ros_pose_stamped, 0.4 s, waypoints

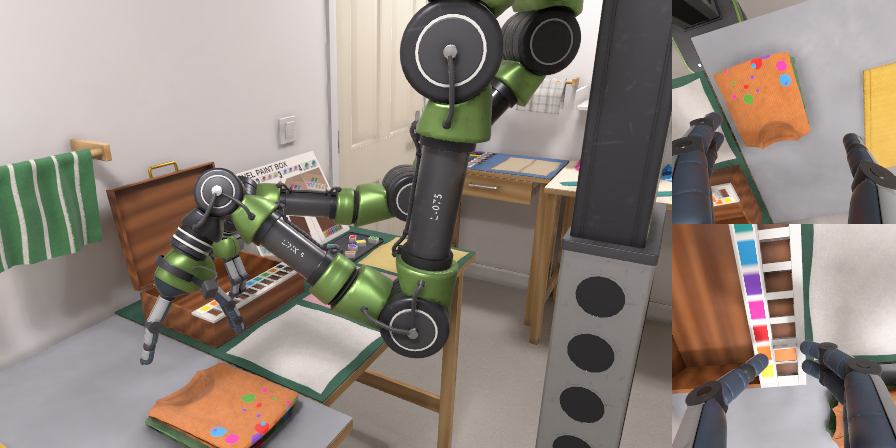R 620 138 108, 1 0 -100, -100 1 -1, 35, tips 0 -26 145, 12 26 146, -12 27 146. L 418 401 193, 0 0 -100, 34 94 0, 126, tips 0 75 145, 12 -74 147, -12 -74 147. Base. Camera -167 873 640, 52 -78 -34, -84 -54 -2
right_pose: {position: {x: 0.6196, y: 0.1381, z: 0.1075}, orientation: {x: -0.703, y: 0.711, z: -0.002, w: 0.003}}
right_gripper: {position: 0.0347}
right_thumb: {thumb_x: 0.0000, thumb_y: -0.0257, thumb_z: 0.1454}
right_index: {index_x: 0.0115, index_y: 0.0257, index_z: 0.1464}
right_middle: {middle_x: -0.0115, middle_y: 0.0265, middle_z: 0.1464}
left_pose: {position: {x: 0.4178, y: 0.4011, z: 0.1925}, orientation: {x: 0.175, y: 0.985, z: -0.002, w: 0.001}}
left_gripper: {position: 0.1261}
left_thumb: {thumb_x: 0.0000, thumb_y: 0.0752, thumb_z: 0.1454}
left_index: {index_x: 0.0115, index_y: -0.0741, index_z: 0.1465}
left_middle: {middle_x: -0.0115, middle_y: -0.0741, middle_z: 0.1465}
base: {forward: 0.0000, left: 0.0000, turn_left: 0.000}

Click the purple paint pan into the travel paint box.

right_pose: {position: {x: 0.6189, y: -0.0308, z: 0.1290}, orientation: {x: -0.652, y: 0.758, z: 0.001, w: 0.003}}
right_gripper: {position: 0.0374}
right_thumb: {thumb_x: 0.0000, thumb_y: -0.0280, thumb_z: 0.1459}
right_index: {index_x: 0.0115, index_y: 0.0267, index_z: 0.1464}
right_middle: {middle_x: -0.0115, middle_y: 0.0262, middle_z: 0.1463}
left_pose: {position: {x: 0.4173, y: 0.4004, z: 0.1928}, orientation: {x: 0.175, y: 0.985, z: -0.001, w: 0.001}}
base: {forward: -0.0001, left: 0.0000, turn_left: 0.000}
